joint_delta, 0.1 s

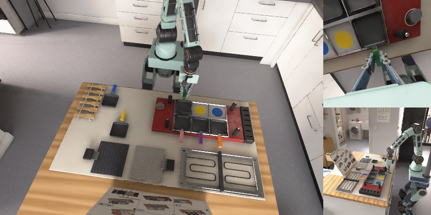R joints -17 8 8 128 -2 43 26, 349 150 70, 1 0 -100, 1 -100 0, 17. Torso joints 354. Base. Camera 1036 79 892, -57 -5 -82, -13 99 4

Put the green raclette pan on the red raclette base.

R500506500503498491501492 B500500500
